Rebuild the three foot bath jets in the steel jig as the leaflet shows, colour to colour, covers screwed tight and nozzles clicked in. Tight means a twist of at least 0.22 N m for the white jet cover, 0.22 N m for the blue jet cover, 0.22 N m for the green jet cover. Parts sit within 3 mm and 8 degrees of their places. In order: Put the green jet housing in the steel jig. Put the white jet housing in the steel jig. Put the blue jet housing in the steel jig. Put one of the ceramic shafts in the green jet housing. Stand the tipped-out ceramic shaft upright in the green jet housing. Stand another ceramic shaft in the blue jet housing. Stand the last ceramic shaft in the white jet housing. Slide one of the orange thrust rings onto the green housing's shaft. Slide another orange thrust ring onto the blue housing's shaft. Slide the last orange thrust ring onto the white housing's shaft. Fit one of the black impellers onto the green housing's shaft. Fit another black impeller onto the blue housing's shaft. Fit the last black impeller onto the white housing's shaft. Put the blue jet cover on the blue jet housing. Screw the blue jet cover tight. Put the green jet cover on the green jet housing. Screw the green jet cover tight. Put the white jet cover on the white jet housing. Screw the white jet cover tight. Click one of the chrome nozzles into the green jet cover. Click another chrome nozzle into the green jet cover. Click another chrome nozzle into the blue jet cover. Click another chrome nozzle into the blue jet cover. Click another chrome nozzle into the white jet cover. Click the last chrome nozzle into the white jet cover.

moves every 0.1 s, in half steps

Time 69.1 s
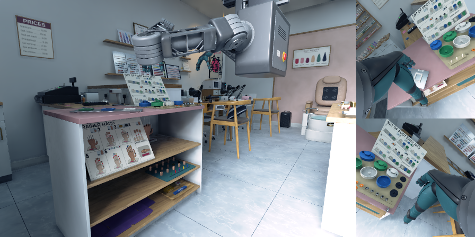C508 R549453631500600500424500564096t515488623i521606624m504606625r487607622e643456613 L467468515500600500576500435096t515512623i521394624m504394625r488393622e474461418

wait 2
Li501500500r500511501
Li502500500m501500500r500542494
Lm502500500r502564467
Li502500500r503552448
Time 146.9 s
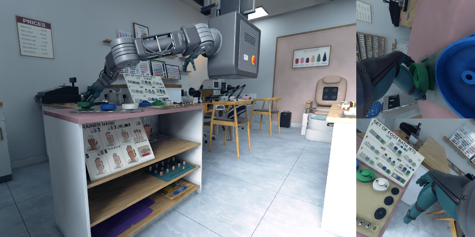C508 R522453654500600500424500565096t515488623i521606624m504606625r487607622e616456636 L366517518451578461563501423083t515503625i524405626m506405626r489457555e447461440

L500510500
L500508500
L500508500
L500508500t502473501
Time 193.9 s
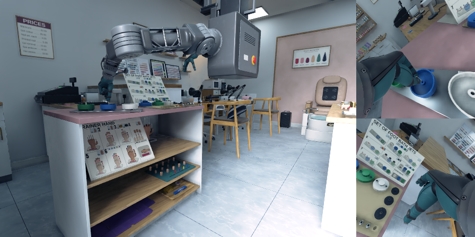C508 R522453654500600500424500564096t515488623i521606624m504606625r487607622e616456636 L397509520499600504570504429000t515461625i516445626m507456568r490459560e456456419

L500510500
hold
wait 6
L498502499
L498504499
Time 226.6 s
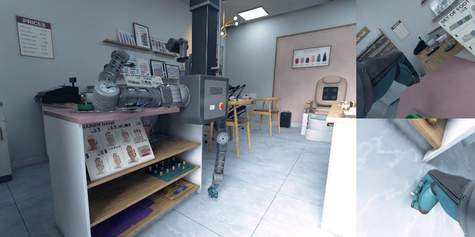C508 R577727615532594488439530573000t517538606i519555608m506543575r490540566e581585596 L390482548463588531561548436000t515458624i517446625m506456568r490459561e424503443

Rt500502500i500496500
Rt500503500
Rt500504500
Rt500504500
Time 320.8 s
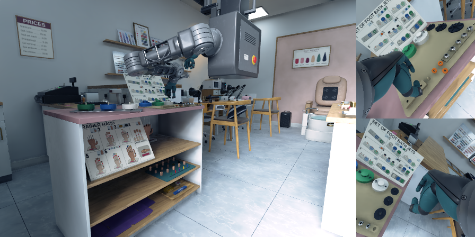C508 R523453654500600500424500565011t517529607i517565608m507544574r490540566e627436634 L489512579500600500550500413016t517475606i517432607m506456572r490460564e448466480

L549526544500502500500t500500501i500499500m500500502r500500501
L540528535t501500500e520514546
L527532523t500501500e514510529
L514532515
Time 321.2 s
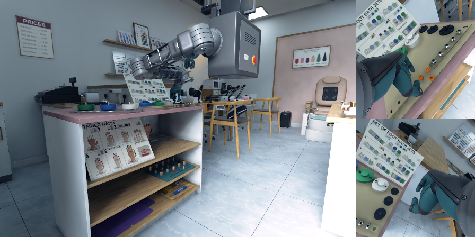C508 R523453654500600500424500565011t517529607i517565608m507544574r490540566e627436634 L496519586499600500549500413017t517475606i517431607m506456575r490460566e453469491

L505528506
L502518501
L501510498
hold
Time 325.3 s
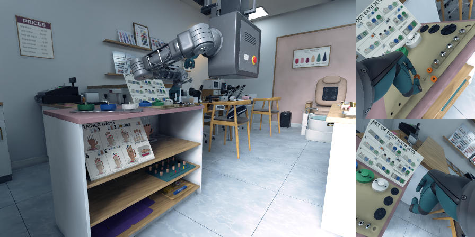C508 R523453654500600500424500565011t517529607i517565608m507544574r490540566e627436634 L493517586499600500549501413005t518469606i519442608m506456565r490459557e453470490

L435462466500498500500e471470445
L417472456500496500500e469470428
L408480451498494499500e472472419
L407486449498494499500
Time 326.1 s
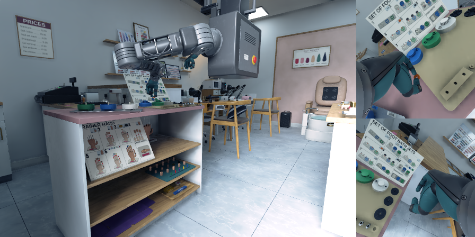C508 R523453654500600500424500565011t517529607i517565608m507544574r490540566e627436634 L454510565500600500556500417005t518469606i519442608m506456565r490459557e444460458

L404492450500492500500
L405490448500494500500
L407492449500494500500
L407492449500494500500
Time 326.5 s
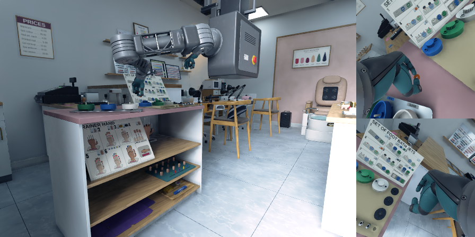C508 R523453654500600500424500565011t517529607i517565608m507544574r490540566e627436634 L433508554500600500560500420005t518469606i519442608m506456565r490459557e445456445

L405490448500492500500
L405490448500492500500e507478462
L407492449499494502500t499498499i501505497m500499500r500499500e507480469
L405490448499494502500
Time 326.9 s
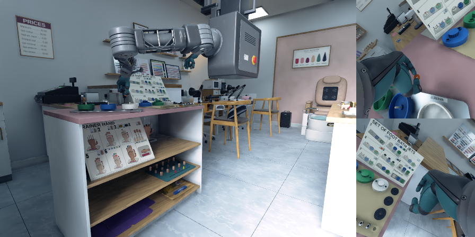C508 R523453654500600500424500565011t517529607i517565608m507544574r490540566e627436634 L413505543500600500564500423006t518469607i519442608m506456564r490458557e447452436

L407492449500494500500
L406490451500494500500
L405490448500494500500
L407492449500494500500
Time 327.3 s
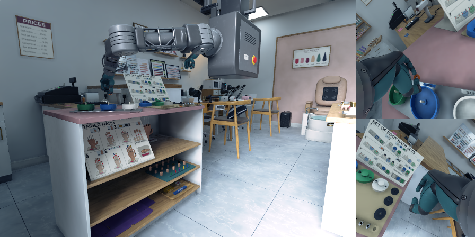C508 R523453654500600500424500565011t517529607i517565608m507544574r490540566e627436634 L392503532500600500567500426006t518469607i519442608m506455565r490458557e448451433

L409494450500494500500
L412496453
L417500456499496502500
L428508462499496502500e492496519
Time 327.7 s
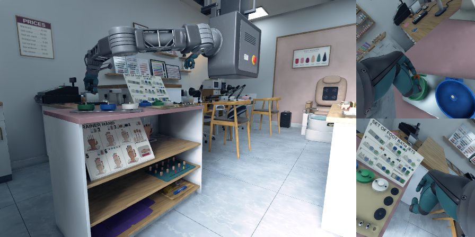C508 R523453654500600500424500565011t517529607i517565608m507544574r490540566e627436634 L373503522500600500569500428006t518469607i519442608m506455565r490458557e447452435

L441516468e495502517
L457522475e495508515
L477532487500498500500
L489532495
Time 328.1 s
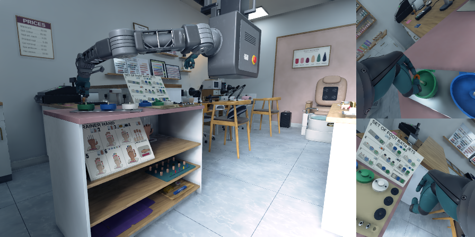C508 R523453654500600500424500565011t517529607i517565608m507544574r490540566e627435634 L365509518500600500570500429006t518469607i519442608m506455565r490458557e446453439

L497526497
L498514499
L500506500
hold
hold
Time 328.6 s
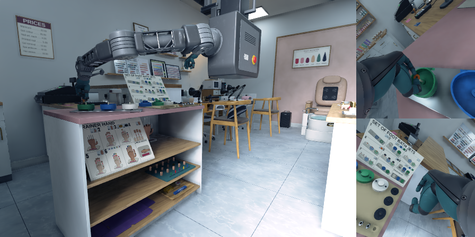C508 R523453654500600500424500565011t517529607i517565608m507544574r490540566e627435634 L364511517500600500570500429006t518469607i519442608m506455565r490458557e446454439

hold
hold
L500504500507500490500
L501510498514500481500
L501512498511500484500
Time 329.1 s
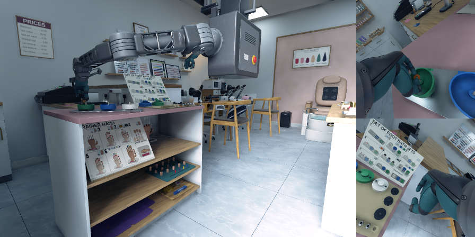C508 R523453654500600500424500565011t517529607i517565608m507544574r490540566e627435634 L365512517508599506570498429006t518469607i519442608m506455565r490458557e446455440

L501510498505500491500
L501506498
hold
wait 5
L498500499
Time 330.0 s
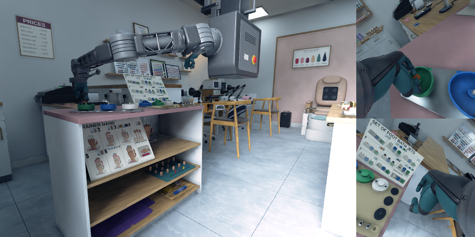C508 R523453654500600500424500565011t517529607i517565608m507544574r490540566e627435634 L365514517511599507570497429006t518469607i519442608m506455565r490458557e446456441

L496502499
hold
hold
hold
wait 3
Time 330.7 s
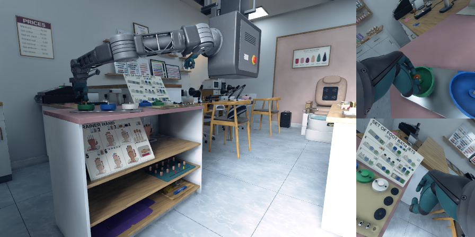C508 R523453654500600500424500565011t517529607i517565608m507544574r490540566e627435634 L364514517511599507570497429006t518469607i519442608m506455565r490458557e446456442

L498502501
L498504501
hold
L500504500
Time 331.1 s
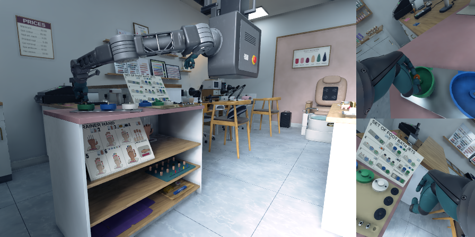C508 R523453654500600500424500565011t517529607i517565608m507544574r490540566e627435634 L364514517511599507570497429006t518469607i519442608m506455565r490458557e446457442

L501506498
L501506498
L500508500
L500508500
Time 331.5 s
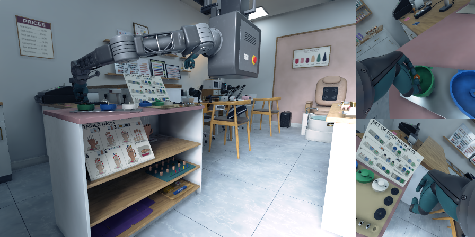C508 R523453654500600500424500565011t517529607i517565608m507544574r490540566e627435634 L364516517511599507570497429006t518469607i519442608m506455565r490458557e446457442

L500508500
L500508500
L500508500t498498497i500504498
L500508500
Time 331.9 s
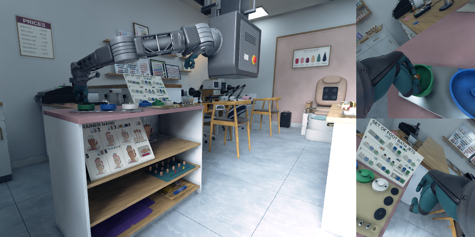C508 R523453654500600500424500565011t517529607i517565608m507544574r490540566e627435634 L364517517511599507570497429006t518469607i519442608m506455565r490458557e446458443

L500508500
hold
hold
L500500500
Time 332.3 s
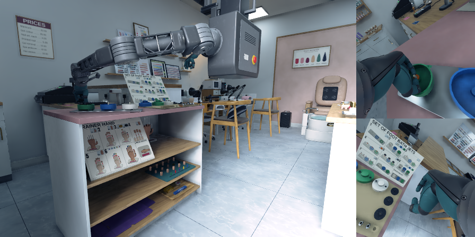C508 R523453654500600500424500565011t517529607i517565608m507544574r490540566e627435634 L364519517511599507570497429006t516469606i518442608m506455565r490458557e446458443

hold
hold
Lt500499500i500503499
Lt501500500i500501500
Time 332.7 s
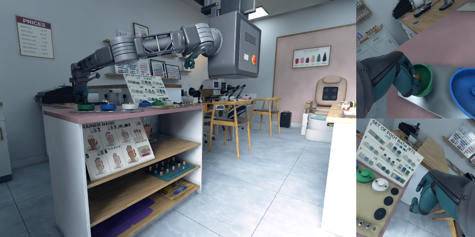C508 R523453654500600500424500565011t517529607i517565608m507544574r490540566e627435634 L364519517511599507570497429006t516469606i518442609m506455565r490458557e446458443

Lt500502501i500498500
Lt499505500i499495500
Lt499509501i499488499m500501502r500501502
Lt500504500i499491499m500501505r500501505
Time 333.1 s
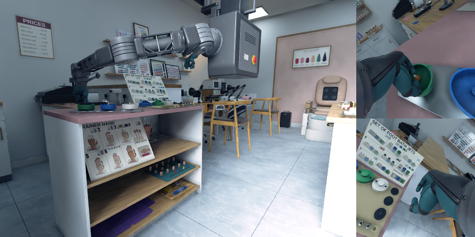C508 R523453654500600500424500565011t517529607i517565608m507544574r490540566e627435634 L364519517511599507570497429016t516476607i517434608m506456566r490458558e446458443

Lt501501500m500501507r500502506
Li500498500m500500506r500501505
Lm500500505r500501504
L500498500i500499500
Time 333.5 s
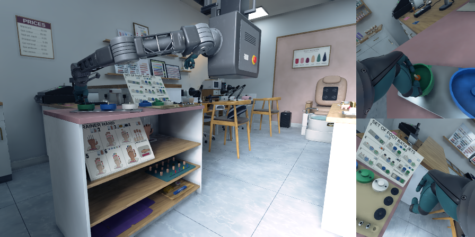C508 R523453654500600500424500565011t517529607i517565608m507544574r490540566e627435634 L364518517511599507570498429016t517475606i517431607m506456573r490460565e446458443

L500492500
L500480500
L505466504500502500500
L514456508500506500500
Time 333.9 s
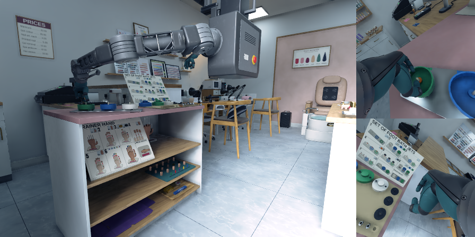C508 R523453654500600500424500565011t517529607i517565608m507544574r490540566e627435634 L365513518511599507569498428017t517475606i517431607m506456574r490460566e446457442

L536458519500510500500
L562468531502514501500e505484470
L582482541501518502500e508486467
L591494546499522502500e507492475
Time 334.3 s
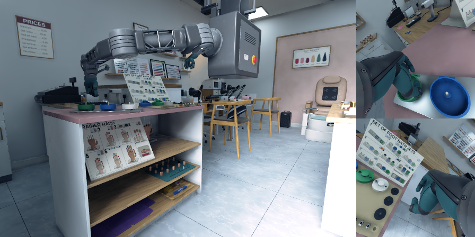C508 R523453654500600500424500565011t517529607i517565608m507544574r490540566e627436634 L380507525510599506560499420017t517475606i517431607m506456574r490460566e447454436

L592500549499526502500
L594502549502528501500
L594504549502528501500
L594506549501530502500
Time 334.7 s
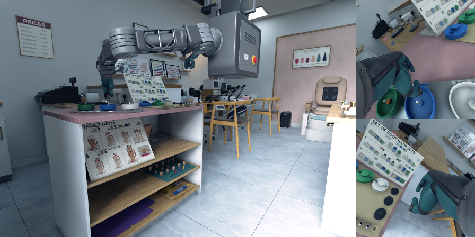C508 R523453654500600500424500565011t517529607i517565608m507544574r490540566e627435634 L400508535509599505542500409017t517475606i517431607m506456574r490460566e449454433

L594506549501532502500
L594506549499532502500e497504510
L594504549499534502500e492500519
L594504549501536502500
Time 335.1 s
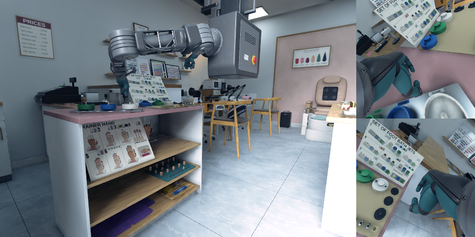C508 R523453654500600500424500565011t517529607i517565608m507544574r490540566e627436634 L421509546508600502518501402017t517475606i517431607m506456574r490460566e448455435

L594504549501536502500
L594506549499534502500
L594506549499534502500
L594506549501534502500
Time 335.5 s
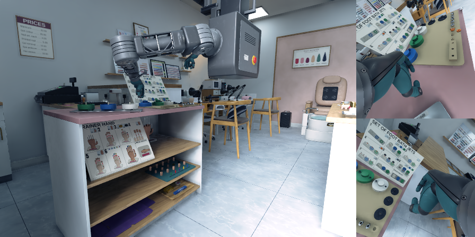C508 R523453654500600500424500565011t517529607i517565608m507544574r490540566e627436634 L442510556506600501492501400017t517475606i517431607m506456574r490460566e446458442

L594504549501534502500
L596504548501534502500e492508554
L596506550501534502500
L594504549501532502500
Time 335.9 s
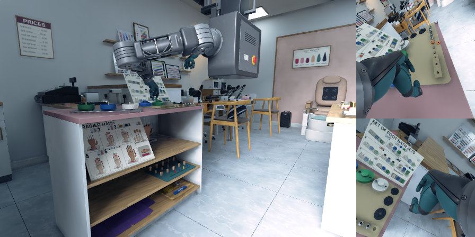C508 R523453654500600500424500565011t517529607i517565608m507544574r490540566e627436634 L460511566504600500470502405017t517475606i517431607m506456574r490460566e445460454

L594506547499530502500
L594506547499530502500
L594506549501528502500e505508573
L592506547501524502500
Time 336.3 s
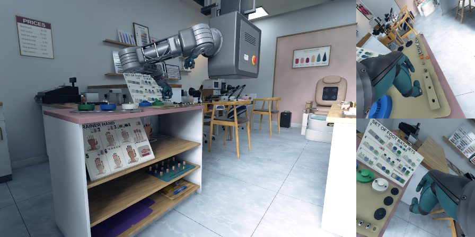C508 R523453654500600500424500565011t517529607i517565608m507544574r490540566e627436634 L483513577501600500447501415017t517475606i517431607m506456574r490460566e445463469

L587510545501520502500
L580514541501518502500
L571520534500516500500
L556526527500512500500
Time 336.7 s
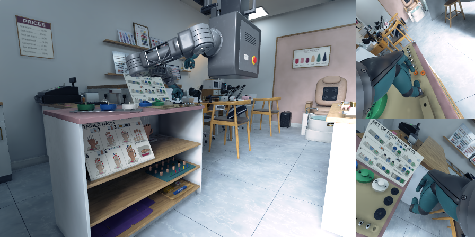C508 R523453654500600500424500565011t517529607i517565608m507544574r490540566e627436634 L499517585500600500436500423017t517475606i517431607m506456574r490460566e449466484

L540530520
L524532511502502501500
L509530505
L502524501500500500500
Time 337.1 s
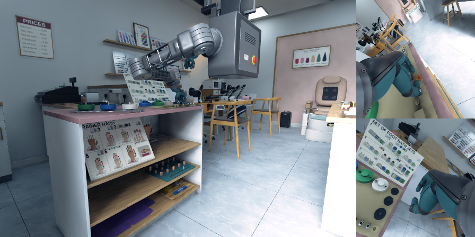C508 R523453654500600500424500565011t517529607i517565608m507544574r490540566e627436634 L504523588500600500435500424017t517475606i517431607m506456574r490460566e452470489

L500514500
hold
hold
L498500499
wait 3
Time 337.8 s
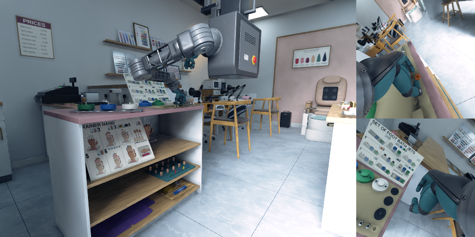C508 R523453654500600500424500565011t517529607i517565608m507544574r490540566e627436634 L504524588500600500435500424017t517475606i517431607m506456574r490460566e452471489

L503506503
L507514504e502498507
L505514504
L502510501
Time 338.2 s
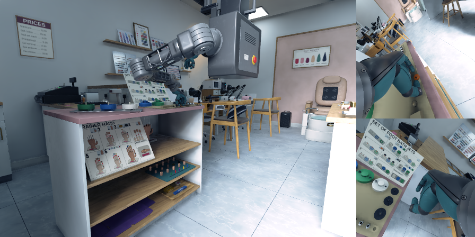C508 R523453654500600500424500565011t517529607i517565608m507544574r490540566e627436634 L505527588500600500435500424017t517475606i517431607m506456574r490460566e452471490

L500508500
hold
hold
L500500500
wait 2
Lt501495500i500504501
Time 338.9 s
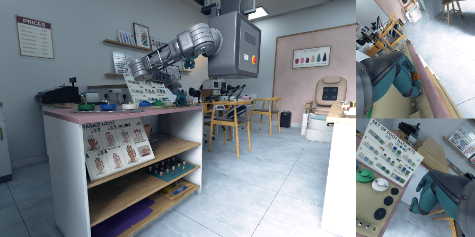C508 R523453654500600500424500565011t517529607i517565608m507544574r490540566e627436634 L505527588500600500435500424016t517475606i517431607m506456574r490460566e453471490

hold
Li500505500
Li501505500
Lt500499500i501505500
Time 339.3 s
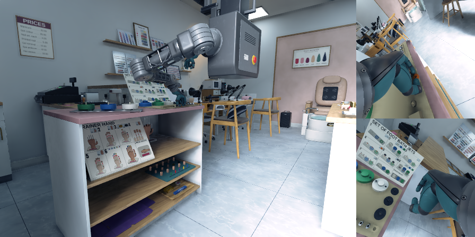C508 R523453654500600500424500565011t517529607i517565608m507544574r490540566e627436634 L505527588500600500435500424008t518470606i518437608m506456574r490460566e453471490

Lt500503500i501505500
Lt499504500i500505500
Li500505500
Li500505500
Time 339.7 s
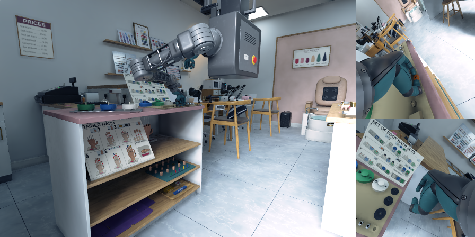C508 R523453654500600500424500565011t517529607i517565608m507544574r490540566e627436634 L505527588500600500435500424009t517473606i518443608m506456574r490460566e453471490

Li500505500
Li500505500
Li500502500
Lt500497499i500501499m500500499
Lt501495499i501502498m500500497r500500497
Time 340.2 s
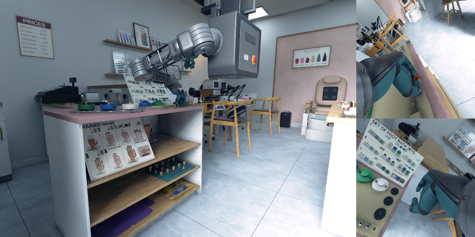C508 R523453654500600500424500565011t517529607i517565608m507544574r490540566e627436634 L505527588500600500435500424008t517474607i519446608m506456574r490460566e453471490

hold
Li501504498m500500497r500500497
Lm500500497r500500497
Lm500500497r500500497
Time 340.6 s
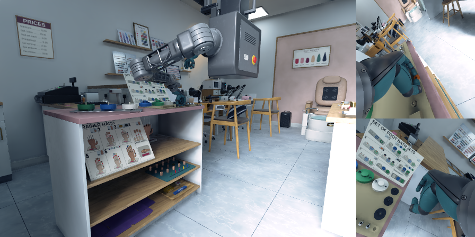C508 R523453654500600500424500565011t517529607i517565608m507544574r490540566e627436634 L505527588500600500435500424006t518471607i519444608m507456570r490460562e453471490

Lm500500497
L502496499m500500497r500499498
L502482499
L496464499500498500500m500499498r500499498
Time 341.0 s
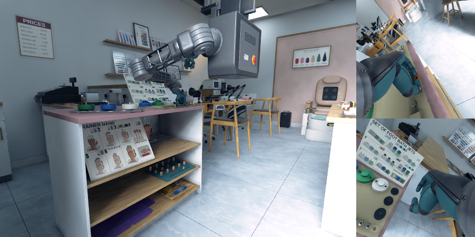C508 R523453654500600500424500565011t517529607i517565608m507544574r490540566e627436634 L505525588500600500435500424006t518471607i519444608m507456566r490459559e452470490

L489450495500496500500
L470450483500490500500
L446456465500484500500t499498498m500500499r500499499
L427466451500478500500
